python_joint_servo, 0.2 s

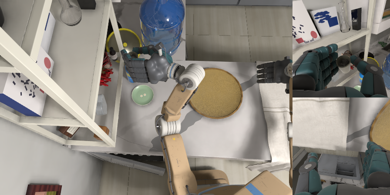R joints 58 32 76 20 -112 -80, 709 -375 218, 36 -15 -92, 12 99 -12, 156, tips 0 -96 181, 43 93 184, 14 93 184, -14 93 184, -43 93 184. L joints 85 27 85 -40 -112 98, 633 424 643, 52 81 -26, 80 -57 -19, 38, tips 0 42 180, 43 -22 184, 14 -22 184, -14 -22 184, -43 -22 184. Torso joints 538. Camera 141 354 1463, 36 3 -93, -6 -100 -5
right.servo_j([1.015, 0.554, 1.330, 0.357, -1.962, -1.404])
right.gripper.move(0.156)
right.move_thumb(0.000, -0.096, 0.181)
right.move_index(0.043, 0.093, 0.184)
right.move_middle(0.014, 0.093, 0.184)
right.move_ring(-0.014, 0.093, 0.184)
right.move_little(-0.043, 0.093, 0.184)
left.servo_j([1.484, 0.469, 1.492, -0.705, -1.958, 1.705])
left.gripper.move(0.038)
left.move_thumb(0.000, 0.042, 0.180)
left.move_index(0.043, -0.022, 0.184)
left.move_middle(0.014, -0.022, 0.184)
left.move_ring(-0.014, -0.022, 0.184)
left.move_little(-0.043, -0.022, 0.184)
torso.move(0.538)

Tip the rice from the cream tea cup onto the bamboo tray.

right.servo_j([1.015, 0.555, 1.332, 0.358, -1.962, -1.404])
left.servo_j([1.417, 0.403, 1.595, -0.647, -1.956, 1.701])
left.gripper.move(0.023)
left.move_thumb(0.000, 0.031, 0.178)
left.move_index(0.043, -0.017, 0.182)
left.move_middle(0.014, -0.017, 0.182)
left.move_ring(-0.014, -0.017, 0.182)
left.move_little(-0.043, -0.017, 0.182)
